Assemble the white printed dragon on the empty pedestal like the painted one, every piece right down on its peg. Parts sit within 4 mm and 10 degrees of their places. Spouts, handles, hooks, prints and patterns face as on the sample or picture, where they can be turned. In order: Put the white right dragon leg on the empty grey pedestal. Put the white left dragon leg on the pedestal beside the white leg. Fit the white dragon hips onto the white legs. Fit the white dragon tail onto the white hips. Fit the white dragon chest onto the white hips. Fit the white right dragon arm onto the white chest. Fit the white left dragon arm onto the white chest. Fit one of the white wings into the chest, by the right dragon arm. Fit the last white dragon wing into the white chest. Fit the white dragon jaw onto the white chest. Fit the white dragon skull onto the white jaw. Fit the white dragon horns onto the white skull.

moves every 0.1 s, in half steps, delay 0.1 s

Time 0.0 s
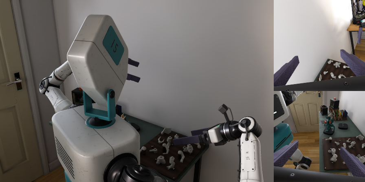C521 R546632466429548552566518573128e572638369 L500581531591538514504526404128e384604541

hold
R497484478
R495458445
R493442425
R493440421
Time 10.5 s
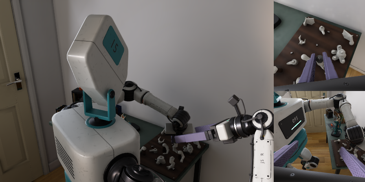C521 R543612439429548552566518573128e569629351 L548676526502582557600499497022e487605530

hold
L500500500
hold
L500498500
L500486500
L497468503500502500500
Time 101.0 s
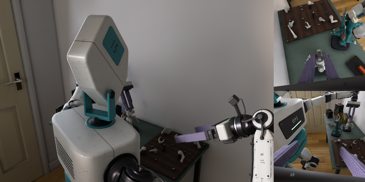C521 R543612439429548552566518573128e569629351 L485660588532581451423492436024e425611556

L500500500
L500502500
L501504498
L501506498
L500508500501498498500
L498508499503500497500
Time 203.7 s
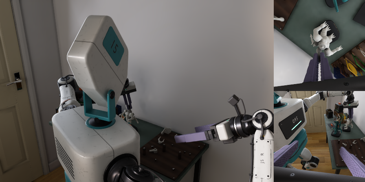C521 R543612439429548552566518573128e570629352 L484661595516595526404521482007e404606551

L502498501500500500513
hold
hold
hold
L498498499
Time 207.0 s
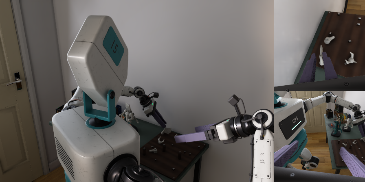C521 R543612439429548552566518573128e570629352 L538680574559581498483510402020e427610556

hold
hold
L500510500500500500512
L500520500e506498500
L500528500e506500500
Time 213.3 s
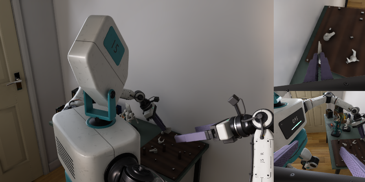C521 R543612440429548552566518573128e570629351 L538687574558582499483510402007e429611556

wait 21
L518450502
hold
hold
hold
hold
hold
hold
hold
hold
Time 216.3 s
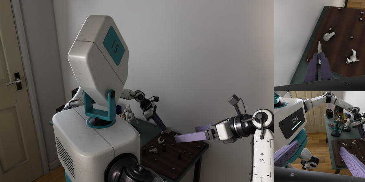C521 R543612440429548552566518573128e570629351 L538686574558582498483510402007e429611556

hold
hold
hold
hold
hold
hold
hold
L519450501
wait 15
L521450501
hold
hold
hold
hold
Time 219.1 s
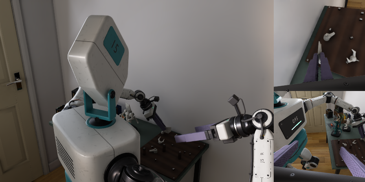C521 R543612440429548552566518573128e570629351 L538686574557582499483510402007e429611556

hold
hold
hold
hold
hold
hold
hold
L519450501
hold
hold
hold
hold
hold
hold
hold
L521450501
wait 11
L521450501
hold
hold
hold
hold
hold
hold
hold
hold
hold
L519450501
hold
hold
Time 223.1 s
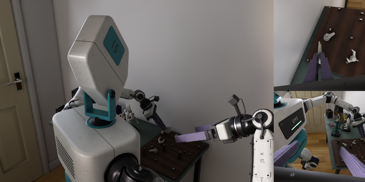C521 R543612440429548552566518573128e570629351 L538686574557582499483510402007e429611556

hold
L521450501
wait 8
L519450501
hold
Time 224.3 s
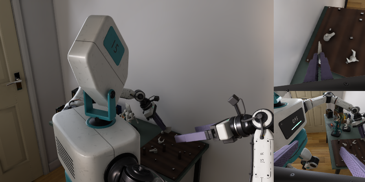C521 R543612440429548552566518573128e570629351 L538686574557582498483509402007e429611556

hold
L521450501
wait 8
L521450501
hold
hold
hold
hold
L521450501
hold
hold
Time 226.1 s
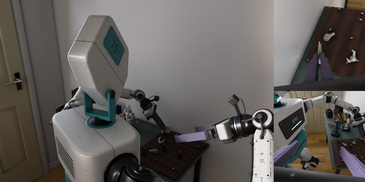C521 R543612440429548552566518573128e570629351 L538685574557582498483510402007e429611556

hold
hold
L521450501
hold
hold
hold
hold
hold
L521450501
hold
hold
hold
hold
hold
hold
hold
L521450501
hold
hold
hold
L521448501
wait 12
L521448501
hold
hold
hold
hold
hold
hold
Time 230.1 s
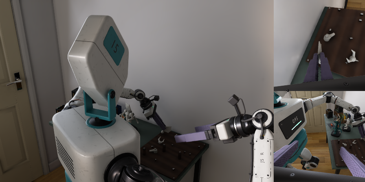C521 R543612440429548552566518573128e570629351 L538685574557582498483510402007e429610556

hold
hold
hold
hold
hold
hold
L521448501
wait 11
L521448501
hold
hold
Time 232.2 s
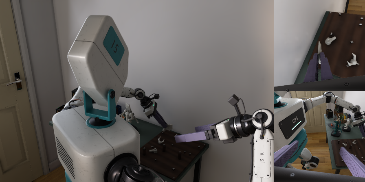C521 R543612439429548552566518573128e570629351 L542678574563578500484512402007e428609556

hold
hold
hold
hold
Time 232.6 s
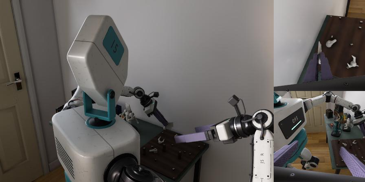C521 R543612439429548552566518573128e569629351 L541678574563578500484512402007e427610556

hold
hold
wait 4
L498484499
L498468499
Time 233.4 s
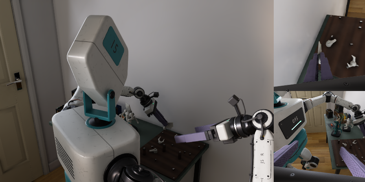C521 R543612439429548552566518573128e570629351 L541678574562578500484512402007e427610556

L496448501500502500500
L489432502499504502500
L475420506499508502500
L462416510499512502500
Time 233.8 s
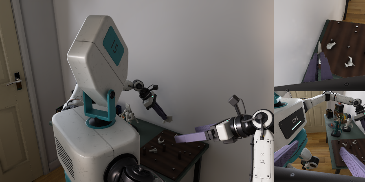C521 R543612439429548552566518573128e570629351 L539665574562579498482512402007e425607556

L448422513497516503500e472482494
L436432517497520503500e470484493
L425448519499524504500
L415464522498526506500
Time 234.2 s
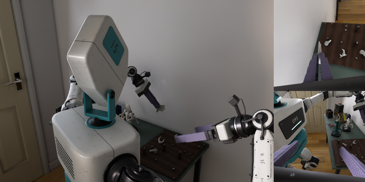C521 R543612439429548552566518573128e569629351 L526649578560579489469511406007e418603555

L408482524497528508500
L404498523499530508500
L404512523500530506500
L410524525500528506500
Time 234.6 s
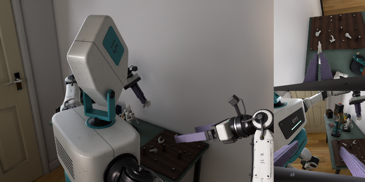C521 R543612439429548552566518573128e569629351 L506646583552582476449508415007e413605554

L429536519500522506500
L453544513501516504500
L476538506
L493528502
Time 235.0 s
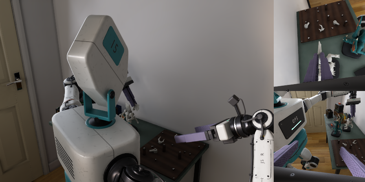C521 R543612439429548552566518573128e569629351 L492654587546583469436506423007e410607554

L500516500
L502506501500500500500
hold
hold
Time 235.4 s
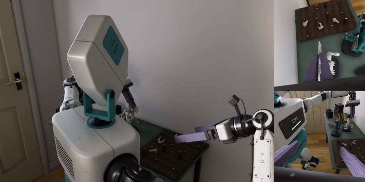C521 R543612439429548552566518573128e569629351 L492657587546583469436506423007e410609554

L500502500
L502506501497502501500
L502510501
L500510500500500500500
L494508500506500496500
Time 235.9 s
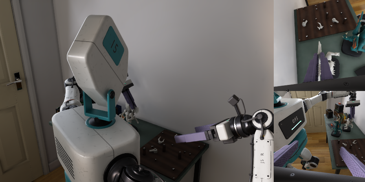C521 R543612439429548552566518573128e569629351 L492658587545583467435505424007e411609554

L492510499506500494500
L495512502498500506500
L497512503489500517500
L496510501499500504500
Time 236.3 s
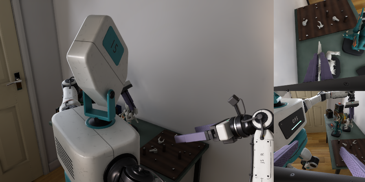C521 R543612439429548552566518573128e569629351 L491660587546583469435507424007e409610554

L491506497511500487500
L491506497503500497500
L497508501491502514500
L500510500501502504500
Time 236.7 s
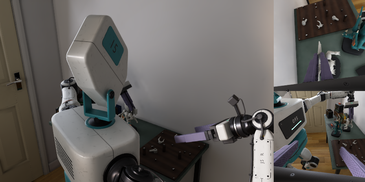C521 R543612439429548552566518573128e569629351 L490660587546583469435508424007e407610553

L493508495513500488500
L492508497503500497500e483496494
L501510503491500514500e535484509
L500512500501502504500
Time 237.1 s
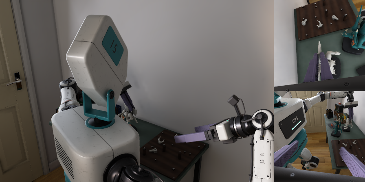C521 R543612439429548552566518573128e569629351 L490660586547583470435510425007e406610553

L493510495511502487500
L494510498503500497500
L501514503491500514500
L500514500498500506500
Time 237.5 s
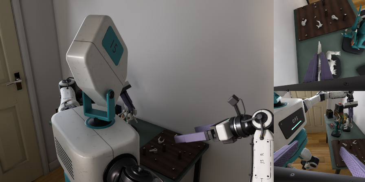C521 R543612439429548552566518573128e569629351 L490660586548583471434512425007e405610552

L495512496510500489500
L494512500501500498500
L501512504488500515500
L499514502498500506500
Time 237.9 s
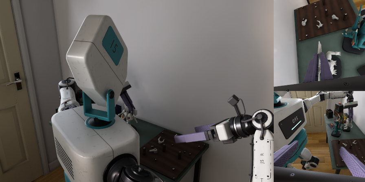C521 R543612439429548552566518573128e569629351 L490660586548583471434512425007e405610552

L493510495513500488500
L492508497507500492500
L499508502495500507500
L506504502
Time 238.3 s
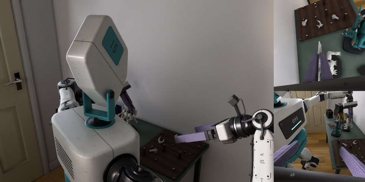C521 R543612439429548552566518573128e569629351 L490660586550582473435515426007e403611552

L504500499499500502500
L503498499
hold
hold
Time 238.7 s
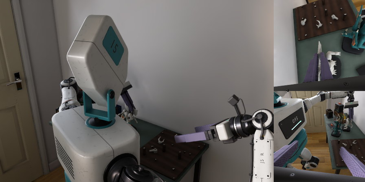C521 R543612439429548552566518573128e570629351 L490660586547584471434511425007e406610553

L503498499498500499537
hold
hold
hold
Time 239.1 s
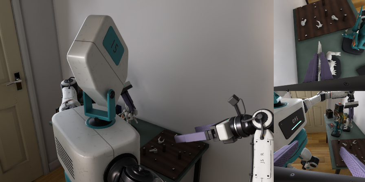C521 R543612439429548552566518573128e569629351 L491660586547583470434510425016e406610553

hold
hold
L499494502
L500480500
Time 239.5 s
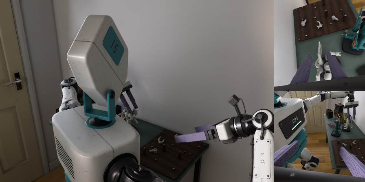C521 R543612439429548552566518573128e570629351 L491660586547583470434510425044e406610553

L505462493502498501500
L511448481501492503500
L523450460499484504500
L536464436500476506500
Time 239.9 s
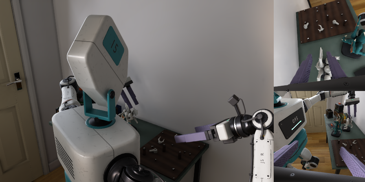C521 R543612439429548552566518573128e569629351 L492651583547584473438510423044e406608553

L546480421500470506500
L549492418500468506500e486490493
L550498416497468508500e501484498
L550498416495466507500
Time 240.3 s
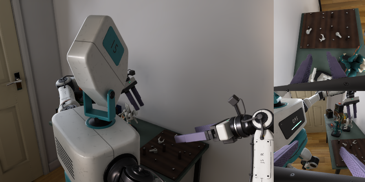C521 R543612439429548552566518573128e570629351 L502647566548587484456508410044e402607551

L550508416495466507500
L549516418495468507500
L546530421495470507500
L542544426495472507500
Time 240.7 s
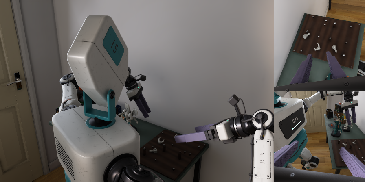C521 R543612439429548552566518573128e570629352 L513649547545589494479504402044e407603552

L540558432496474505500
L535570440497476503500e555488507
L529580451495480502500e551494506
L522588463495486502500
